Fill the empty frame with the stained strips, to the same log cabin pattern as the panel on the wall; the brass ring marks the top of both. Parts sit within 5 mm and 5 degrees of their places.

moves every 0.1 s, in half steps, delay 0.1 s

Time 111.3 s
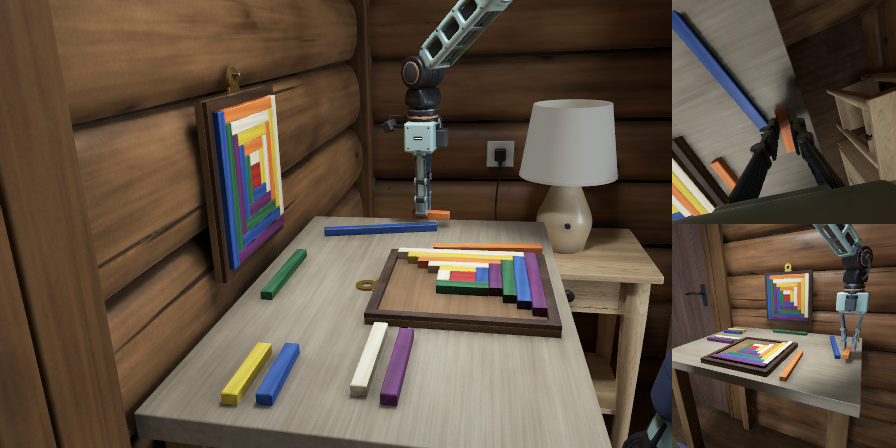C518 R543588555500600500535500593019e588470497

R492480432498534492500
R493494428498536492500
R491498429499536493500
R491498429499536493500
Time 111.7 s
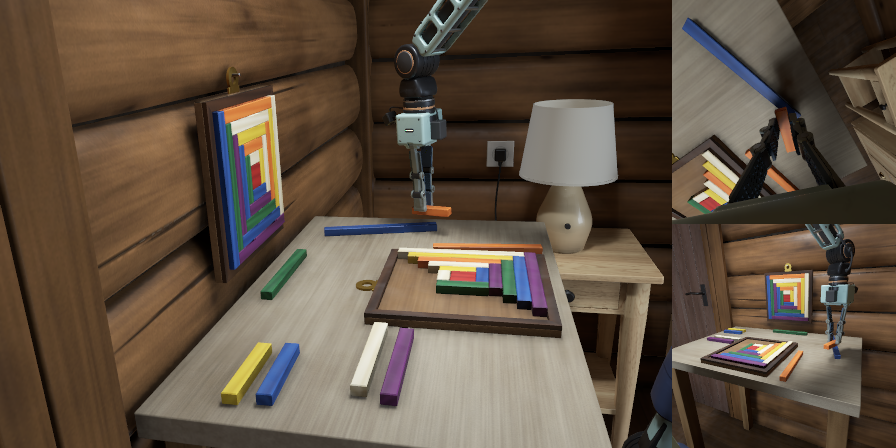C518 R541583542504600499557498582019e583460488

R491498429500536491500
R492500427500536491500e474480461
R491500429502536492500e476480460
R492500427502536492500
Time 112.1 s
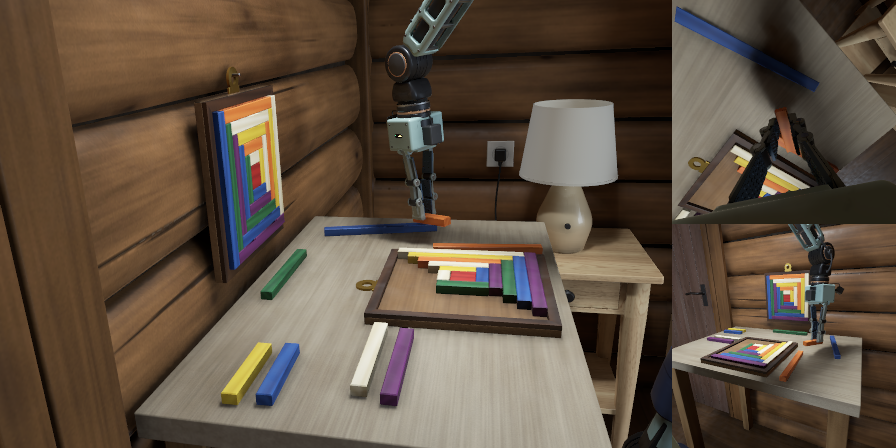C518 R540583526510600498577494564019e577455479

R491500429502536492500
R491500429502536492500
R491500429503536490500
R491500429503536490500
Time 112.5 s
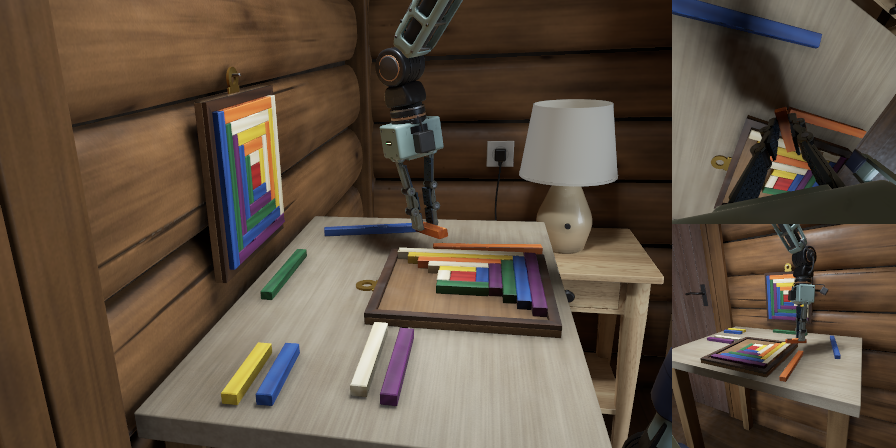C518 R538583510514599497591488540019e571451469

R490500426505536491500
R493500428505534491500
R492500427505534491500
R491500429505536491500
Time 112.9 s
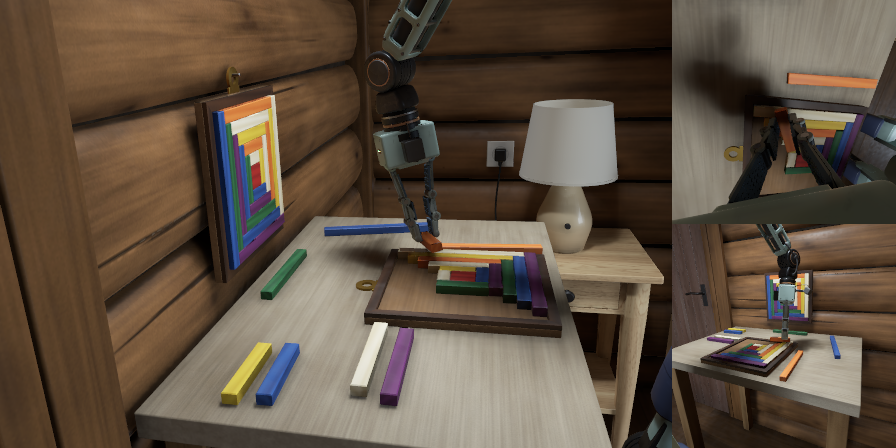C518 R536583494520598495597481515019e565449458

R490502431507536492500
R493504437507532492500
R493504446504526493500
R495506463503518495500
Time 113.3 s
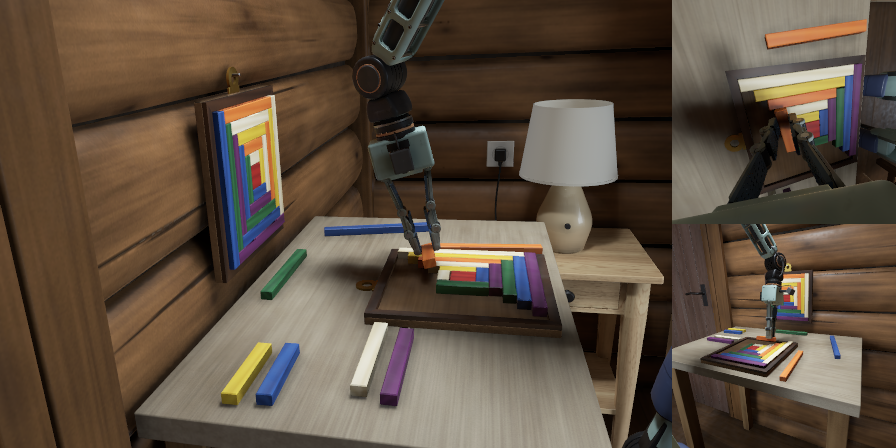C518 R534584480524597494596475488019e561449447

R497508476502512496500
hold
R499502497
hold
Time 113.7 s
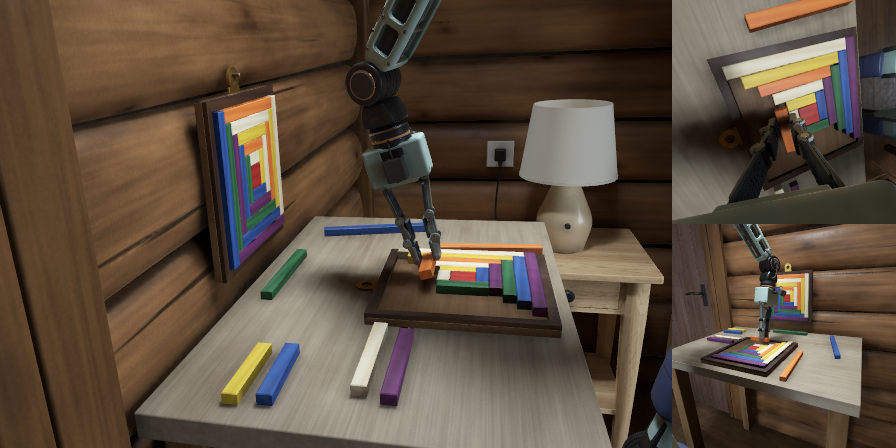C518 R533585474527596493594473478019e559450443

hold
R500510500
R500522500
R502524501
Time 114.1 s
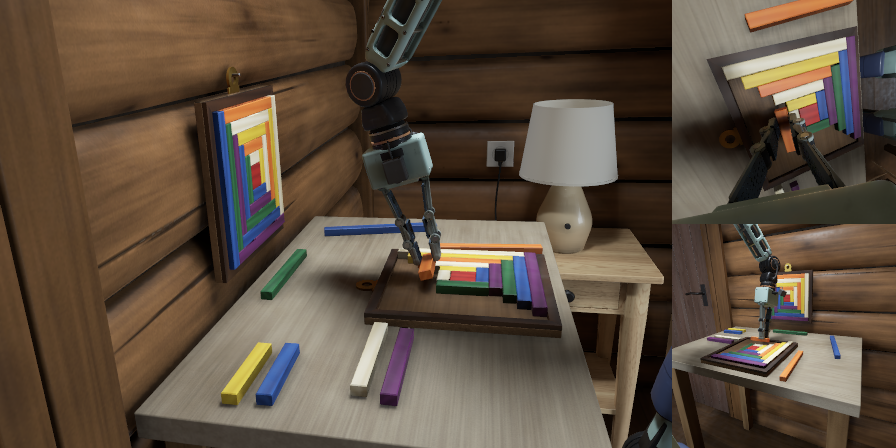C518 R533586474527596493594473478019e558452444

R504520502
R505512503
R505506503502500501500
hold
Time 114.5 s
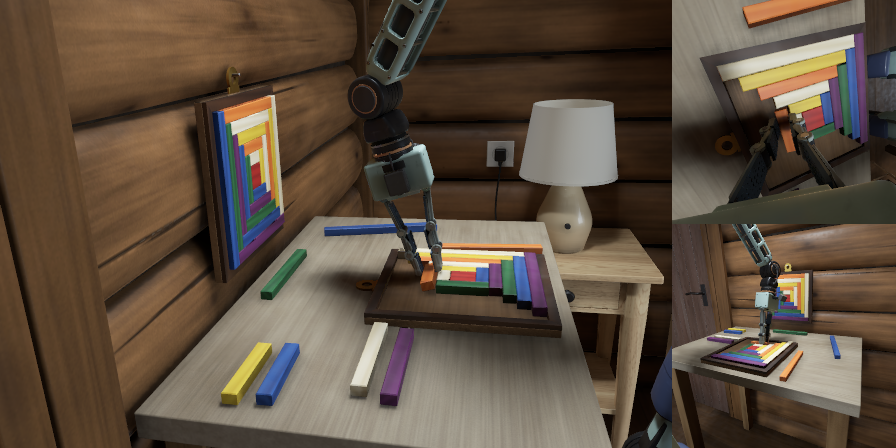C518 R534590474527596493594473479019e557454445

R500500500
R498502499
R497502501498500499510
R498500499500500500507
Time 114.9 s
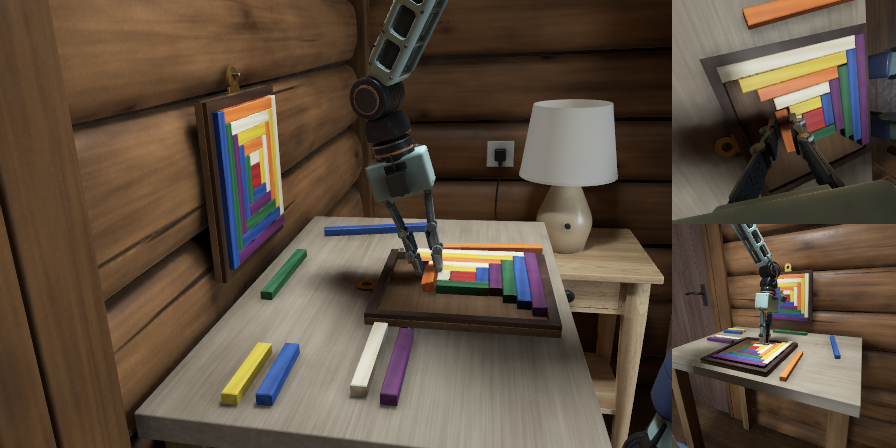C518 R534590474526596494594473478019e557454444

R500500500500500500500
hold
R500498500
R498486499
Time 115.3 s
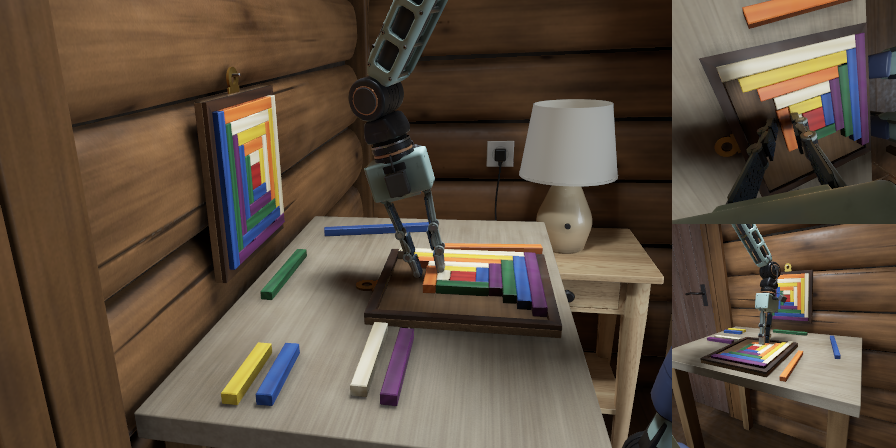C518 R534591474526596494594473478026e557454445

R494476494
R478476474501500503500
R460482451502500505500
R445490434502498508500
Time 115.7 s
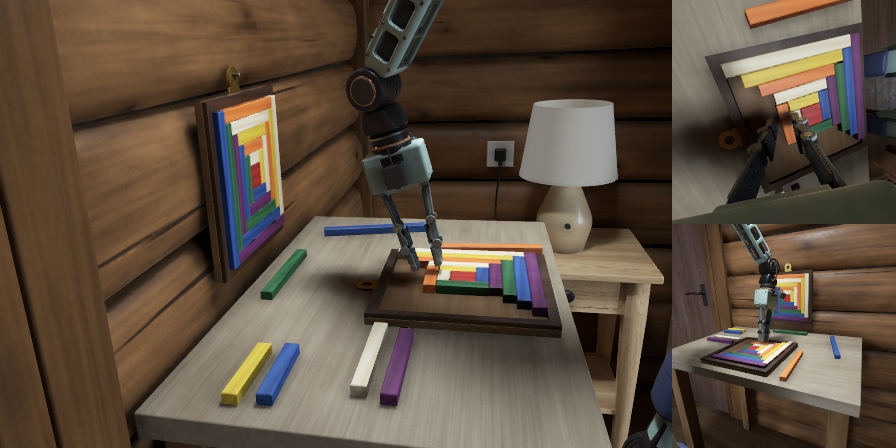C518 R532587472526596494594474478026e558451443

R438496425501498510500
R434500421501500510500
R434500421502500508500
R436500422501498510500
